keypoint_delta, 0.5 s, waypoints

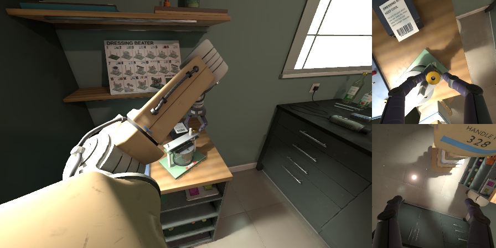R 306 142 -152, 0 100 0, -49 0 87, 126, tips 0 -74 146, 0 74 147. L 49 397 601, -1 99 11, 100 1 -6, 36, tips 0 26 146, 0 -26 147. Base. Head 61 31. Camera 567, 0 52 86, 100 0 0

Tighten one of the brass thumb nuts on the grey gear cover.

R500500500500500500500500500i500500500 L500498514496501475505502474i500500500 B500500500 E500499
